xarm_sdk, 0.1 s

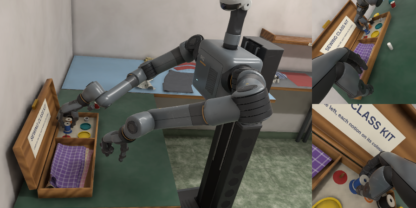R 721 -155 860, 10 -2 -99, 98 -18 10, 21, tips 17 27 124, 25 64 125, 6 64 124, -14 42 56. L 553 184 937, 1 1 -100, -65 76 0, 40, tips 17 -19 124, 26 -75 125, 6 -75 125, -13 -40 67. Camera 715 984 1625, -31 -82 -48, -95 29 12
right.set_servo_cartesian([721.1, -155.1, 860.3, 174.2, 0.3, 79.6])
right.set_gripper_position(184)
right.move_thumb(16.8, 26.5, 123.7)
right.move_index(25.0, 63.8, 124.8)
right.move_middle(5.6, 63.7, 124.4)
right.move_ring(-13.5, 42.4, 56.1)
left.set_servo_cartesian([553.0, 183.8, 937.3, 180.0, 0.5, -139.6])
left.set_gripper_position(354)
left.move_thumb(17.1, -18.7, 124.0)
left.move_index(26.1, -75.1, 124.8)
left.move_middle(5.6, -75.2, 124.8)
left.move_ring(-13.1, -40.3, 66.6)

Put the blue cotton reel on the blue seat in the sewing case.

right.set_servo_cartesian([721.4, -155.6, 856.1, 174.1, 0.3, 79.6])
right.set_gripper_position(54)
right.move_thumb(18.0, 40.5, 120.4)
right.move_index(24.1, 57.1, 123.4)
right.move_middle(5.6, 57.9, 122.3)
right.move_ring(-13.3, 41.7, 56.6)
left.set_servo_cartesian([552.9, 183.8, 937.3, 180.0, 0.6, -139.6])
left.move_thumb(17.2, -18.4, 124.0)
left.move_index(26.0, -74.8, 125.1)
left.move_middle(5.6, -75.4, 124.9)
left.move_ring(-13.2, -40.5, 67.2)
